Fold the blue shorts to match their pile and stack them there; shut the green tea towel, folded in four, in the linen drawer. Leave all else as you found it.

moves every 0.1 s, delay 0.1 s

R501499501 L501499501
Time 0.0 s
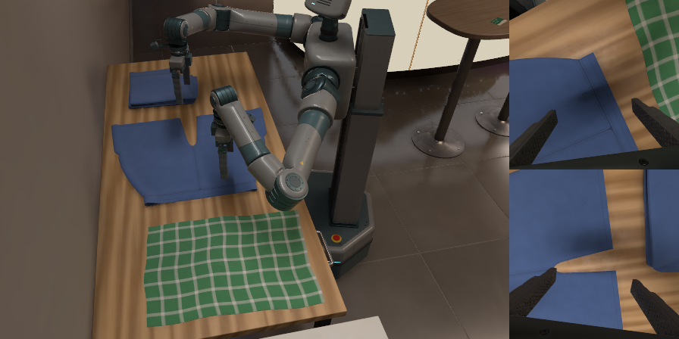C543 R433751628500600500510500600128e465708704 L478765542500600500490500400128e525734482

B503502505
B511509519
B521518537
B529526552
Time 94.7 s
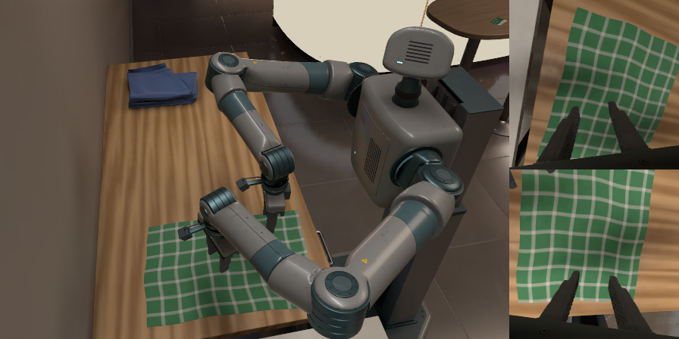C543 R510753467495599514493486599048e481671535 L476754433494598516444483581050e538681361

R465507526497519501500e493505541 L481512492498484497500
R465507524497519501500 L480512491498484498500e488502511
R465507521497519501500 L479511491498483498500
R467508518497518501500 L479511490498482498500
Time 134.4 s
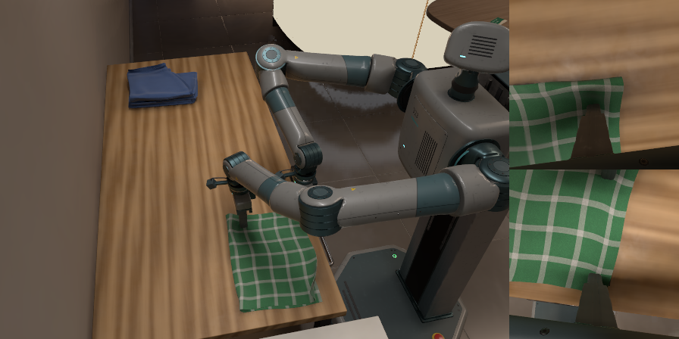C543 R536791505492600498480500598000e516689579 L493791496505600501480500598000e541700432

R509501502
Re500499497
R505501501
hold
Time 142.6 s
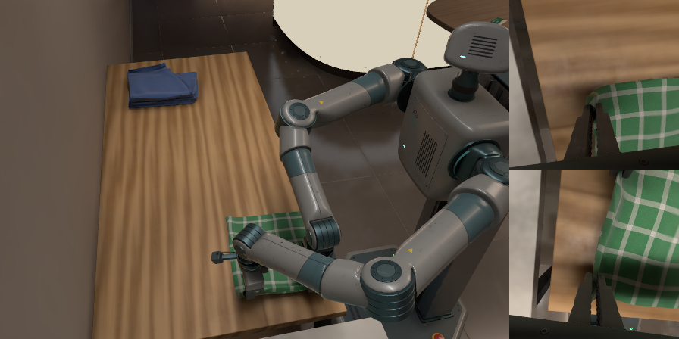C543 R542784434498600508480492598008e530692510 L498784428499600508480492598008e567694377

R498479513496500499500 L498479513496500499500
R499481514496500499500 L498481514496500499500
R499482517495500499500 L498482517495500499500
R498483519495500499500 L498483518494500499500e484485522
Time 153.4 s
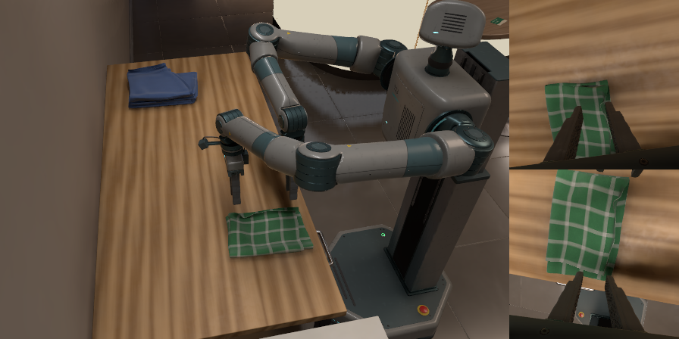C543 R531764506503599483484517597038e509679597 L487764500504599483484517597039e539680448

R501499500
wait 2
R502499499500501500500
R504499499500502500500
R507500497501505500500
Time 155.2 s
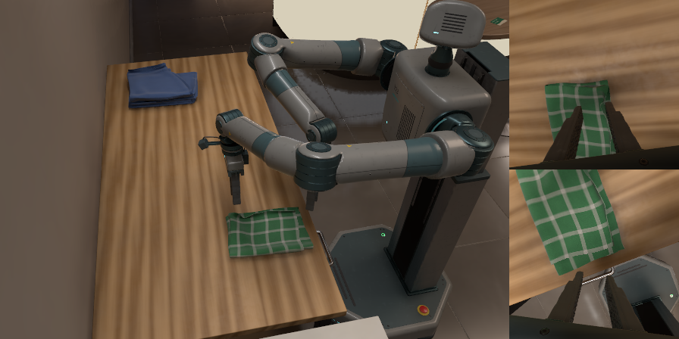C543 R548768497497599489538511592038e511678578 L487764500504599483484517597039e539680448

R521506490501521501500
R519506491501520500500
R517506493501519501497
R515507494500518501500e505503481
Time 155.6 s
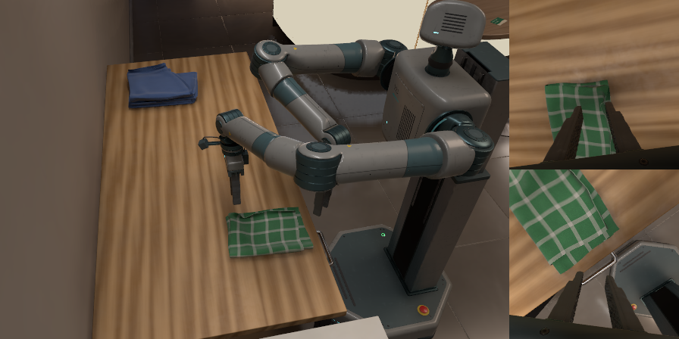C543 R555771493494600492561510578035e514680566 L487764500504599483484517597039e539680448

R513507495500516501500
R511508496500515500500
R510510496500515500500
R508513497500515501500
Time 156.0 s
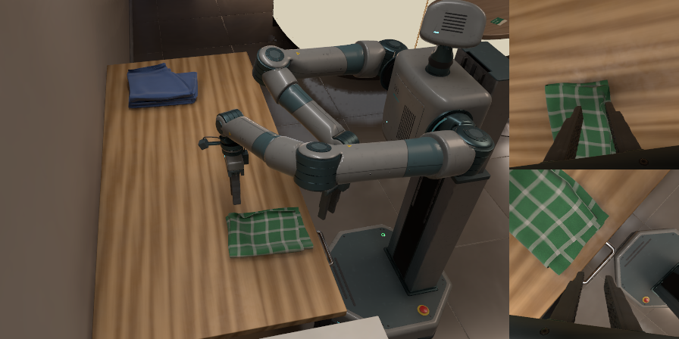C543 R558773492492599494574510567035e515680561 L487764500504599483484517597039e539680448

R508515497500515501500
R508518497500515501500
R509520497499515501500
R508522497499515501500 L501499501
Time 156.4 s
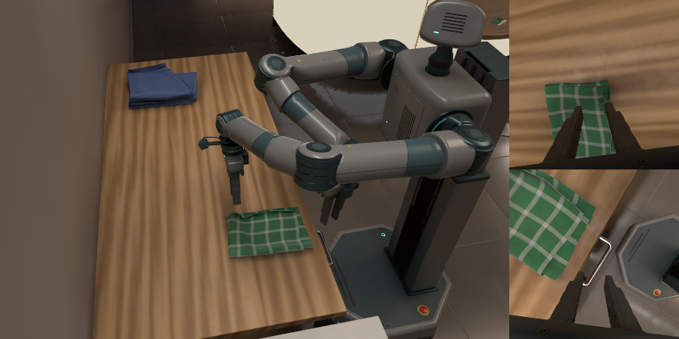C543 R561780490490599495586511551035e517686555 L487764500504599483484517597039e539680448

R507522498499515501500
R507522498499514501500
R506522498499513501500
R506521499499512501500
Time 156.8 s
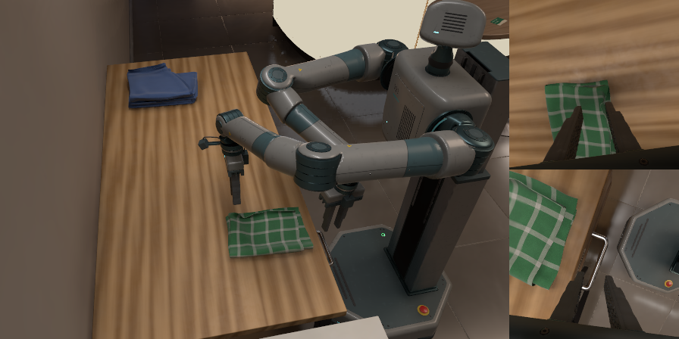C543 R563788489488599496593512535035e518693551 L487764500504599483484517597039e538680448

R505519499499511501500
R505517499499510501500e503513494
R504514499499508501500
R503510499500506501500
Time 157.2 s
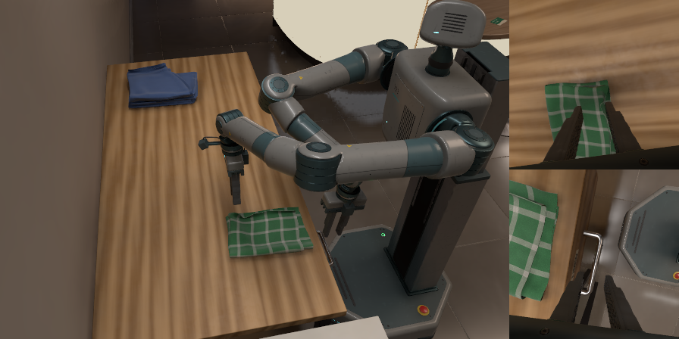C543 R565794489487599497596513524035e519697549 L487764500504599483484517597039e538680448

R502506500
hold
R501501501
hold
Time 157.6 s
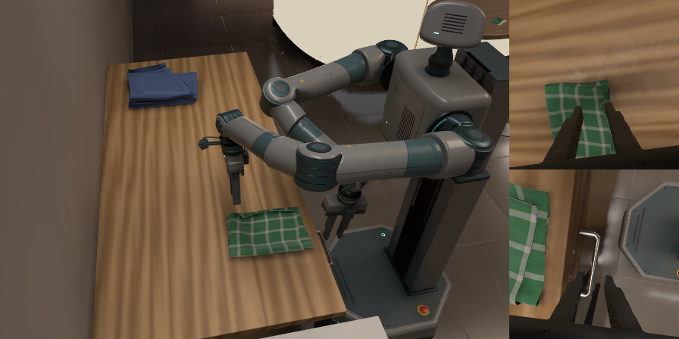C543 R565796488486599498597514520035e520699547 L487764500504599483484517597039e539680448

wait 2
R500502500
R500505500
R499510500
R499514500
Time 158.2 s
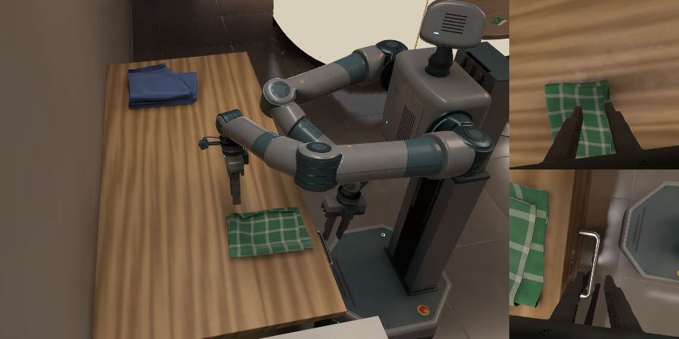C543 R565798488486599498597514520035e520700547 L487764500504599483484517597039e539680448

R498519501
R497523501
R496525500
R496526500499501500500
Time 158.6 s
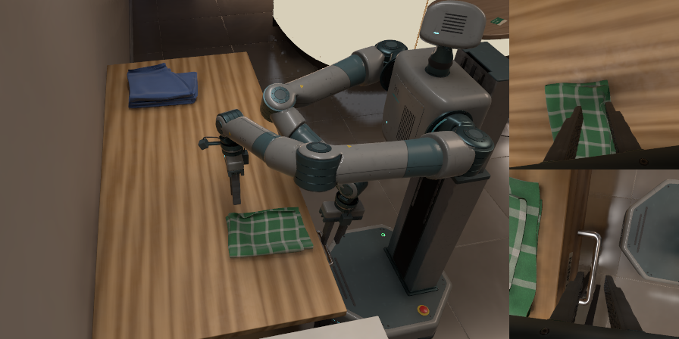C543 R564805488486599498597514520035e521705547 L487764500504599483484517597039e539680448

R496526500
R497526500
R497523500
R498520500
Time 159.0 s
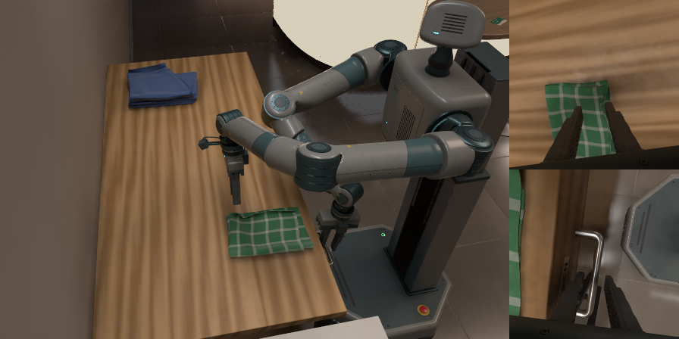C543 R562815488486599497597514519035e522713548 L487764500504599483484517597039e539680448

R498514500
R499510500
R500505500
hold
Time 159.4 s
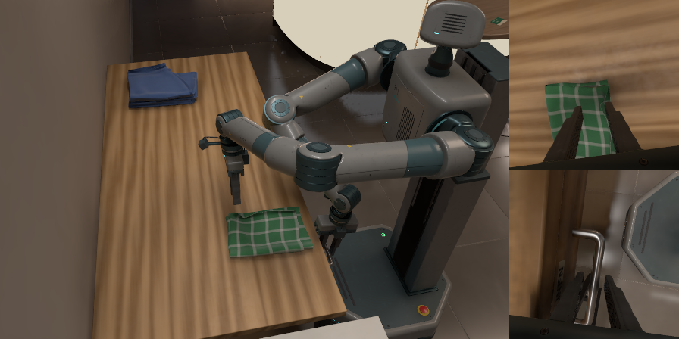C543 R562819488486599497597514519035e522716548 L487764500504599483484517597039e539680448

hold
R500499501500500500490
hold
hold
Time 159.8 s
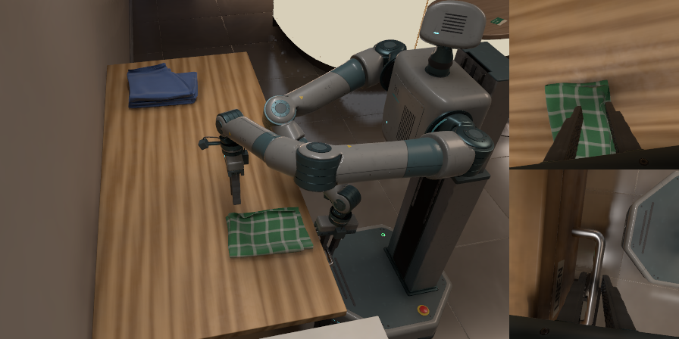C543 R561820488486599497597514520025e522716548 L487764500504599483484517597039e539680448

hold
R501499500500500500484
hold
hold
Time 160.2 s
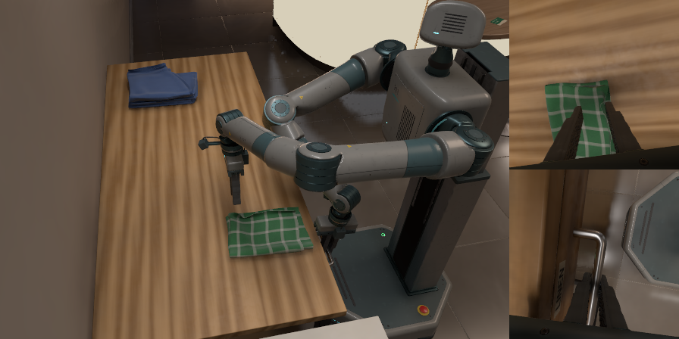C543 R561820488486599497597514520014e522716548 L487764500504599483484517597039e539680448

hold
R501499500500500500493
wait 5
B496500500
B486500500
R503499501 B471500500
B456500500
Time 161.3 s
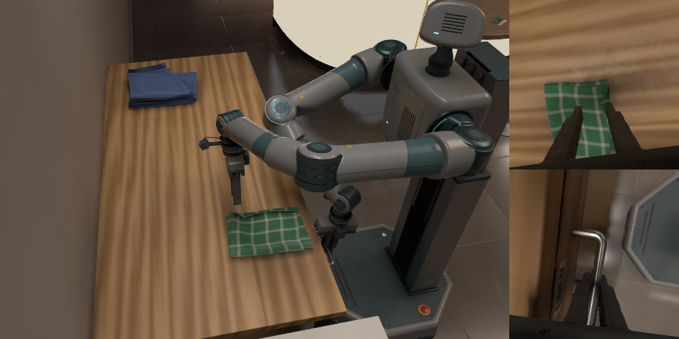C543 R562820488486599497597514520014e524716548 L488765501504599483484517597039e541680449

B446500500
B441500500
B442500500
B447500500
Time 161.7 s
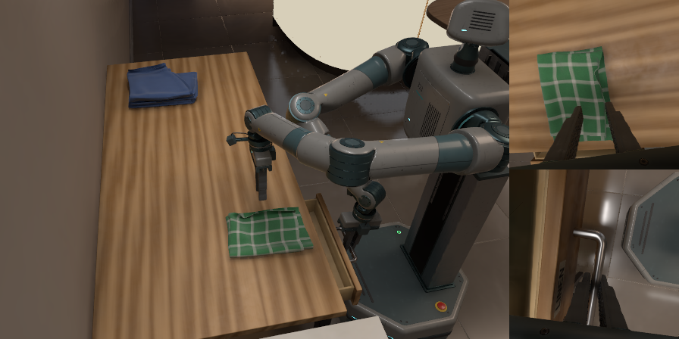C543 R584820492486599497597514520014e545716553 L510764505503599483484517597039e562680453

B457501500
B471501500
B486500499
hold
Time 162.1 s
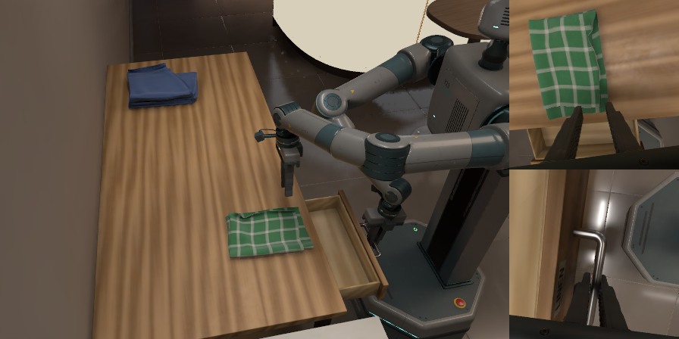C543 R603820496486599497597514520014e563716556 L529764509503599483484517597039e580680457

hold
hold
hold
hold
